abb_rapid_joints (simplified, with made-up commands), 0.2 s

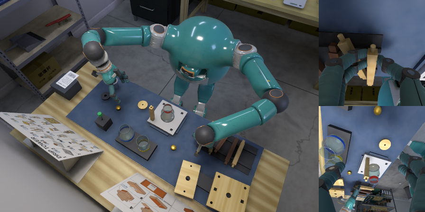R joints 118 80 -54 93 118 -108 -143, 490 -247 232, -6 25 -97, -97 -23 0, 100, tips 0 -59 145, 12 58 147, -12 58 147. L joints 126 58 -93 83 -61 96 -51, 513 171 54, -33 5 -94, -18 -98 1, 11, tips 0 15 145, 12 -13 146, -12 -14 146. Torso joints 357. Base. Camera 913 129 943, -48 -22 -85, -37 93 -3
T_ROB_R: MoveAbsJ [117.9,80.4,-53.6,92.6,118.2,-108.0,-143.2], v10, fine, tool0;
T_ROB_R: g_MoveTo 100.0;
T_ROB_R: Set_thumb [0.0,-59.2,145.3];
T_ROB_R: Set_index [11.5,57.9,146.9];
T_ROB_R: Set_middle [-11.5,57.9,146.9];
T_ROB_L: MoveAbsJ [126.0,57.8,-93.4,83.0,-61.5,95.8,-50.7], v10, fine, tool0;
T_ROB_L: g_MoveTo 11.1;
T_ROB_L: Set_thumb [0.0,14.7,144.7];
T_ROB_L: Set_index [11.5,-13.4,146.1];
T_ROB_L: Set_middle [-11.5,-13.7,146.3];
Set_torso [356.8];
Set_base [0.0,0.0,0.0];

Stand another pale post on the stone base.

T_ROB_R: MoveAbsJ [117.9,80.5,-53.6,92.7,118.2,-108.0,-143.2], v10, fine, tool0;
T_ROB_R: g_MoveTo 100.1;
T_ROB_R: Set_thumb [0.0,-59.2,145.1];
T_ROB_R: Set_index [11.5,57.5,146.5];
T_ROB_R: Set_middle [-11.5,58.5,146.6];
T_ROB_L: MoveAbsJ [128.1,60.0,-91.6,83.1,-57.9,97.1,-55.6], v200, fine, tool0;
T_ROB_L: g_MoveTo 0.0;
T_ROB_L: Set_thumb [0.0,-13.7,128.6];
T_ROB_L: Set_index [11.5,9.6,135.1];
T_ROB_L: Set_middle [-11.5,9.8,134.8];
Set_base [-0.1,0.2,0.0];
